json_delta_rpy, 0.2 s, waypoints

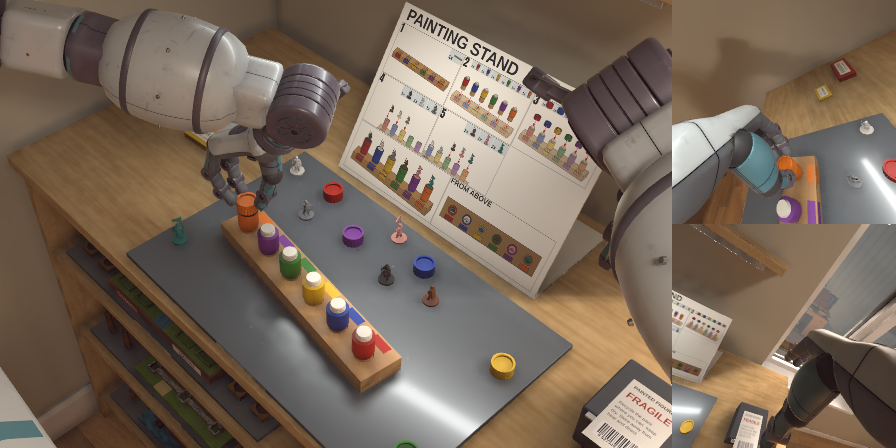R 705 -208 400, 12 1 -99, 99 -10 12, 119, tips 21 -14 152, 30 130 154, 6 130 155. L 585 358 105, 0 0 -100, 36 -93 0, 22, tips 22 -37 152, 34 -78 154, 9 -80 154. Camera 55 -473 997, 46 55 -70, 76 -64 0

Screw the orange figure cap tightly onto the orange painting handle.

{"right": {"position": {"x": 0.0, "y": 0.3, "z": -0.2}, "thumb": {"thumb_x": -0.1, "thumb_y": 0.0, "thumb_z": 0.0}, "index": {"index_x": 0.0, "index_y": -0.1, "index_z": 0.0}}, "left": {"position": {"x": -2.3, "y": 0.5, "z": -9.0}, "rotation": {"roll": -0.4, "pitch": 0.3, "yaw": -17.5}, "grip": 0.06, "thumb": {"thumb_x": 2.6, "thumb_y": -26.9, "thumb_z": -8.5}, "index": {"index_x": -2.2, "index_y": 13.1, "index_z": -4.0}, "middle": {"middle_x": -0.9, "middle_y": 15.0, "middle_z": -6.0}}}
